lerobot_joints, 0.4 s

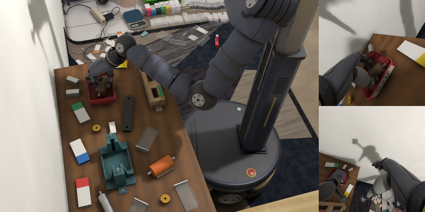R joints 98 18 -78 100 -117 97 -103, 542 5 403, 0 0 -100, 100 0 0, 96, tips 15 -12 123, 21 106 124, 4 106 125, -13 107 122, -28 104 102. L joints 25 14 -39 90 2 -72 26, 571 100 35, 3 15 -99, -98 19 0, 30, tips 15 -24 124, 24 -70 125, 6 -70 125, -10 -42 56, -22 -42 51. Torso joints 750. Camera 360 993 1029, 0 -62 -79, -100 1 -1
{"right_j1.pos": 98.2, "right_j2.pos": 17.8, "right_j3.pos": -77.9, "right_j4.pos": 99.7, "right_j5.pos": -116.6, "right_j6.pos": 96.7, "right_j7.pos": -102.6, "right_grip.pos": 100, "right_thumb_x.pos": 14.9, "right_thumb_y.pos": -12.0, "right_thumb_z.pos": 123.1, "right_index_x.pos": 21.1, "right_index_y.pos": 105.6, "right_index_z.pos": 124.2, "right_middle_x.pos": 3.9, "right_middle_y.pos": 106.3, "right_middle_z.pos": 125.3, "right_ring_x.pos": -12.6, "right_ring_y.pos": 106.7, "right_ring_z.pos": 121.6, "right_little_x.pos": -28.2, "right_little_y.pos": 104.3, "right_little_z.pos": 102.2, "left_j1.pos": 24.8, "left_j2.pos": 13.7, "left_j3.pos": -38.8, "left_j4.pos": 90.2, "left_j5.pos": 2.3, "left_j6.pos": -71.6, "left_j7.pos": 26.0, "left_grip.pos": 32, "left_thumb_x.pos": 15.5, "left_thumb_y.pos": -24.5, "left_thumb_z.pos": 124.2, "left_index_x.pos": 23.9, "left_index_y.pos": -70.1, "left_index_z.pos": 125.5, "left_middle_x.pos": 6.3, "left_middle_y.pos": -69.6, "left_middle_z.pos": 125.2, "left_ring_x.pos": -10.3, "left_ring_y.pos": -42.0, "left_ring_z.pos": 56.2, "left_little_x.pos": -22.1, "left_little_y.pos": -42.2, "left_little_z.pos": 50.7, "t1.pos": 750.2}

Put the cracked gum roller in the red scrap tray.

{"right_j1.pos": 98.2, "right_j2.pos": 17.7, "right_j3.pos": -77.9, "right_j4.pos": 99.7, "right_j5.pos": -116.6, "right_j6.pos": 96.7, "right_j7.pos": -102.6, "right_grip.pos": 100, "right_thumb_x.pos": 14.9, "right_thumb_y.pos": -12.0, "right_thumb_z.pos": 123.1, "right_index_x.pos": 21.1, "right_index_y.pos": 105.6, "right_index_z.pos": 124.2, "right_middle_x.pos": 3.9, "right_middle_y.pos": 106.3, "right_middle_z.pos": 125.3, "right_ring_x.pos": -12.6, "right_ring_y.pos": 106.7, "right_ring_z.pos": 121.6, "right_little_x.pos": -28.2, "right_little_y.pos": 104.3, "right_little_z.pos": 102.2, "left_j1.pos": 24.5, "left_j2.pos": 13.6, "left_j3.pos": -38.9, "left_j4.pos": 89.8, "left_j5.pos": 2.0, "left_j6.pos": -70.9, "left_j7.pos": 26.2, "left_grip.pos": 17, "left_thumb_x.pos": 15.5, "left_thumb_y.pos": -30.0, "left_thumb_z.pos": 123.2, "left_index_x.pos": 23.4, "left_index_y.pos": -66.6, "left_index_z.pos": 125.0, "left_middle_x.pos": 6.3, "left_middle_y.pos": -66.7, "left_middle_z.pos": 124.7, "left_ring_x.pos": -10.1, "left_ring_y.pos": -41.9, "left_ring_z.pos": 56.5, "left_little_x.pos": -21.7, "left_little_y.pos": -42.2, "left_little_z.pos": 50.5, "t1.pos": 750.2}
